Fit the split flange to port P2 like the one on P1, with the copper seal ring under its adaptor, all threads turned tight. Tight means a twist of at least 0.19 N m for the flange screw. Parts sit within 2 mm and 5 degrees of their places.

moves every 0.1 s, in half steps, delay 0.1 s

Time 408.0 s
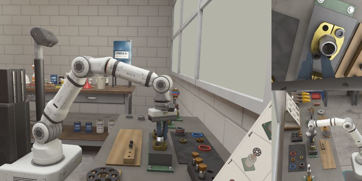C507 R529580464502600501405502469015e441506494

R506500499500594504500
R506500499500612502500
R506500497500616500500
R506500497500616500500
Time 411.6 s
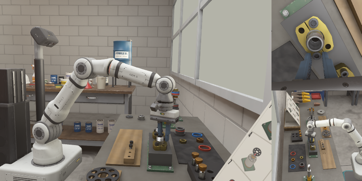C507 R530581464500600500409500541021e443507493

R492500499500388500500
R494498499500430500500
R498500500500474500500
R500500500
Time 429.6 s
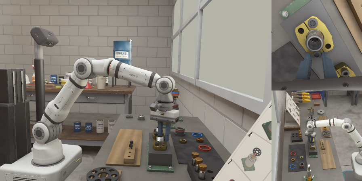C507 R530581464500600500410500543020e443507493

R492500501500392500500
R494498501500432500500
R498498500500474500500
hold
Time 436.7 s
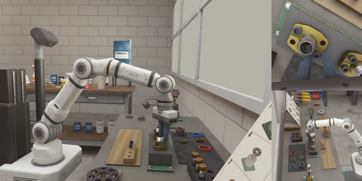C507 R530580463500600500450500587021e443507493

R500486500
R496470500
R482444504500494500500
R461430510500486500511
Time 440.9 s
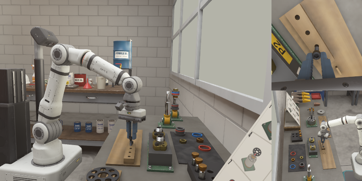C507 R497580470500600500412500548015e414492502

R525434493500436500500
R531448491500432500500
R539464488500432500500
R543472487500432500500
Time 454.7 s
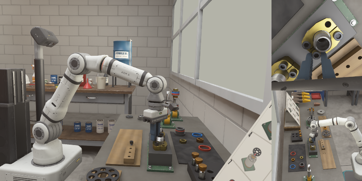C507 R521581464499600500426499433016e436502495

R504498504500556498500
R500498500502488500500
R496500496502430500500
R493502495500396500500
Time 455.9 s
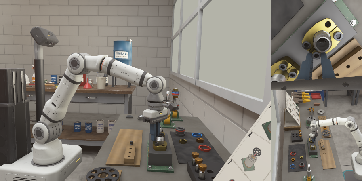C507 R521581464500600500426500433015e435502495

R502498504500554500506
R498498500500488500500
R496500498500430500500
R495500494500396500500
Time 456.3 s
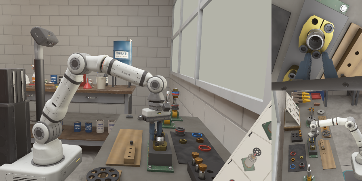C507 R522581465500600500412500452021e436502495

R495500494500380500500
R495500492500390500491
R498500496500446500500
R500500502500512500500
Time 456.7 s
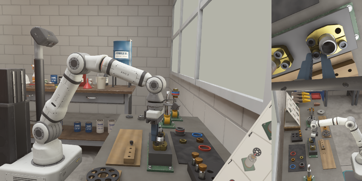C507 R521581463500600500471500404015e435502495

R503500506500570500500
R505500508500604500495
R507500507502618500500
R507500505502610500510
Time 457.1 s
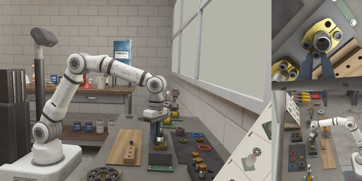C507 R521581464500600499426499433015e436502495

R502500504500556500506
R500500500500488498500
R496498496500430498500
R493498495500396500500
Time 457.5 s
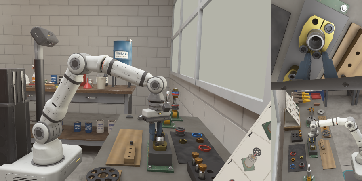C507 R522581465500600500412500452021e436502495

R493500495500380500500
R495500492500388500491
R498498496500446500500
R500498502500512500500
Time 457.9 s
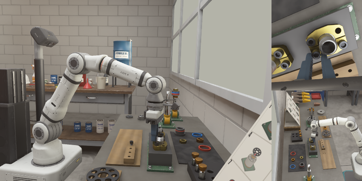C507 R521581463500600500471500404016e435502495

R503498506500570500500
R505498508500604500495
R507498507500620500500
R507498505500610500510
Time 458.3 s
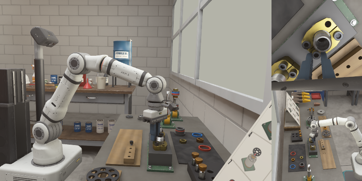C507 R521581464500600500426500433015e435502495

R504498502502554500505
R498498500502488500500
R496500496500430500500
R493500495498396500500
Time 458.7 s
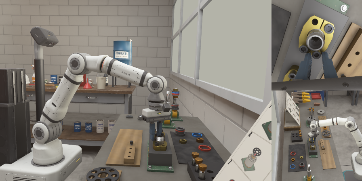C507 R522581465500600500412500452020e436502495

R493500493498380500500
R495500492500386500500
R498500496500428500500
R500500498500472500500
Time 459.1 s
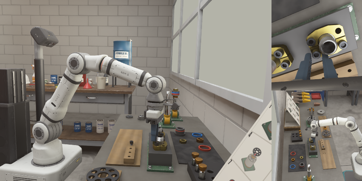C507 R521581463500600500473500404020e435502495

hold
hold
R500500502500520500491
R500500504500542500500
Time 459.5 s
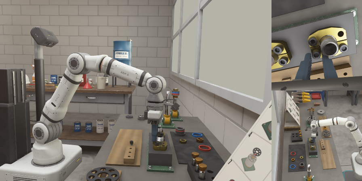C507 R521581463500600500477500403020e435502495

R503500506500576500500
R505498508500604500500
R507498505502618500500
R507498505502610500505
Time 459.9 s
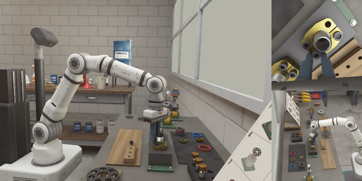C507 R521581464500600500426499433016e436502495

R504498504500556500500
R500498500500488500500
R496500498500430498500
R493500495500396500500
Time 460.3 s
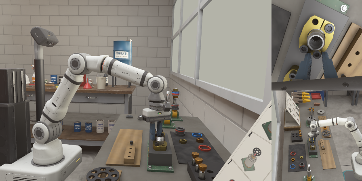C507 R522581465500600500412500452021e436502495

R493500493500380500500
R495500492500388500491
R498500496500446500500
R500498502500512500500
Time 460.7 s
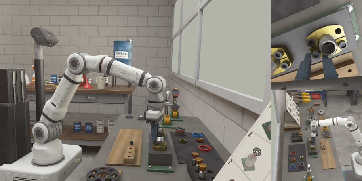C507 R521581463500600500471500404018e435502495

R503500506500570500500
R505500508500604500500
R507500505500620500495
R507498505500612500510
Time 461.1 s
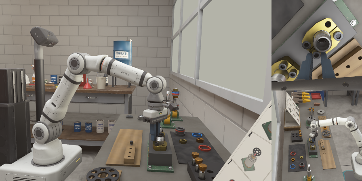C507 R521581464500600500426500433015e436502495

R504498502502554500505
R498500500502488500500
R494502497500430500500
R494500497498396498500
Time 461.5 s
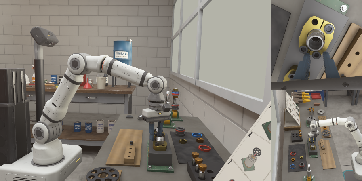C507 R522581464500600500412500452021e436502495

R495498492500380498500
R495498492500388500491
R498500496500446500500
R500500502500512500500
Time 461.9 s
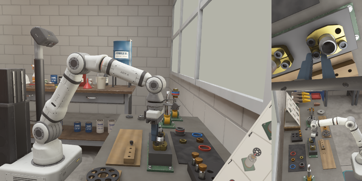C507 R521581463500600500471500404015e435502495

R503500506500570502500
R503500508500604502496
R505500508500620500500
R507500505500612500510
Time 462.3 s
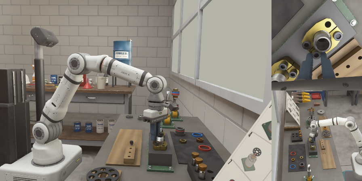C507 R521581464500600500426500433015e436502495

R502500504502554500506
R498500500502488500500
R496500496500430500500
R495500494500396500500
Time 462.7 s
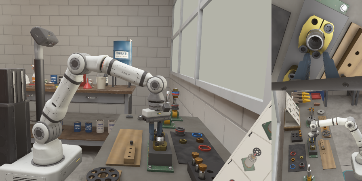C507 R522581464500600500412500452021e436502495

R495500494500380500500
R495498492500388498491
R498498496500446498500
R500498502500512500500
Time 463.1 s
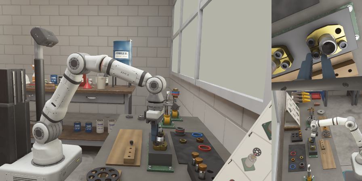C507 R521581463500600500471500404016e435502495

R503498506500570500500
R503498508500604500495
R505498508500620500500
R507498505500610500510
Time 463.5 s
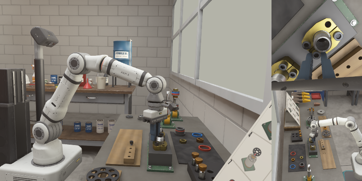C507 R521581464500600500426500433015e435502495

R502498504500554500505
R498498500502488500500
R496498498500430500500
R495500494500396500500
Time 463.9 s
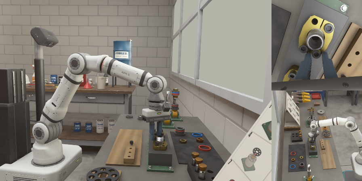C507 R522581465500600500412500452020e436502495

R493500495500380500500
R495500492500386500500
R497500494498426500500
hold
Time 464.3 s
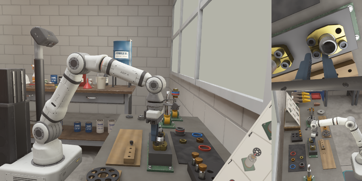C507 R521581463500600500473500404020e435502495

R498500500500496500500
hold
R500498500
R500498502500504500491
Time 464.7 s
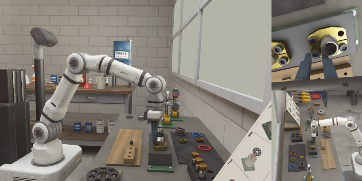C507 R521581463500600500478500402020e435502495

R502500502500518500500
R502500502500540500500
R504500504500574500500
R507500505500604500500
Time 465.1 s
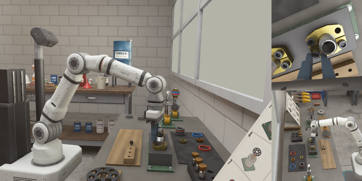C507 R521581463500600500459500409016e435502495

R507500505500620500500
R509500505502612500505
R504500502502558500500
R500500500500494500500
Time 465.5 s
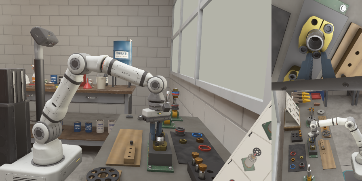C507 R522581465500600500407500464018e436502495

R496500498500436500500
R496500496500398498500
R495500492500380498500
R495498492498388500491
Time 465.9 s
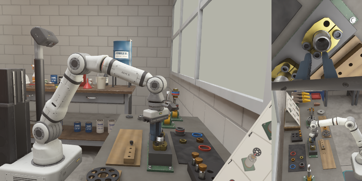C507 R521581464500600500436500423021e436502495

R498498496498442500500
R500498502500506500500
R500500504502566500500
R503500508502602500500
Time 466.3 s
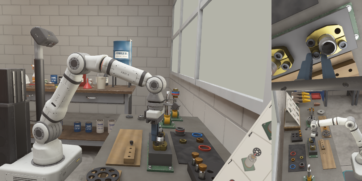C507 R521581463500600500459500409016e435502495

R505500508500618500500
R507500507500612500505
R504500504502560500500
R500500502502494500500
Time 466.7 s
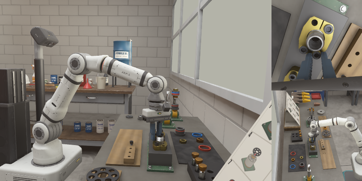C507 R522581465500600499407500464020e436502495

R496500496500434500500
R493498495500398500500
R493498493500382500500
R495500492500388500491
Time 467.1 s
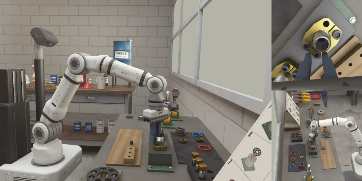C507 R521581464500600500436500423021e436502495

R498500498500440500500
R500500502500506500500
R503500506500566500500
R505500508500602500500
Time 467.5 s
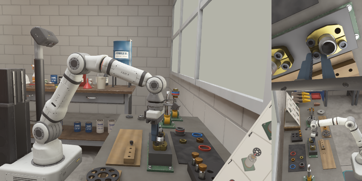C507 R521581463500600500458500409015e435502495

R507498507500618500500
R507498505500612500506
R504498504502560500500
R500500502502496500500
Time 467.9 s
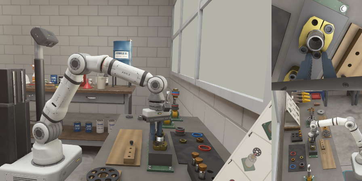C507 R522581465500600500407500464021e436502495

R496502496500436500500
R493500495498398500500
R493498493500382500500
R495498494500388500491
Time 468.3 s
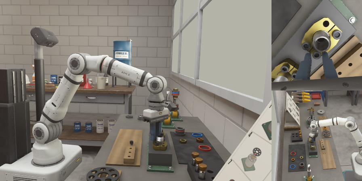C507 R521581464500600500436500423021e436502495

R498500496500440500500
R500500500500504500500
R503500506500564500500
R505500508500602500500
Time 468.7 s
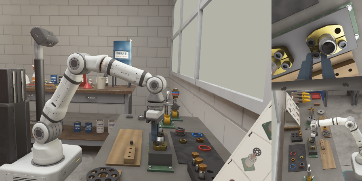C507 R521581463500600500459500409015e436502495

R507500507500620500495
R507500505502614500510
R504500504502560500505
R500500500500496500500
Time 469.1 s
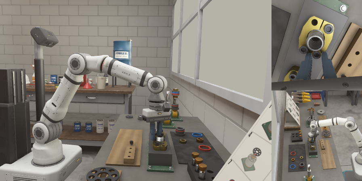C507 R522581465500600500407500465023e436502495

R496500498500438498500
R494498497500398498500
R493498493500380500500
R495500492498386500500
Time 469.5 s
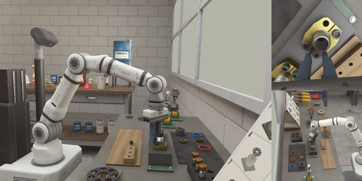C507 R521581464500600500436500423020e436502495

R498500496498428500500
R498498500500472500500
hold
hold
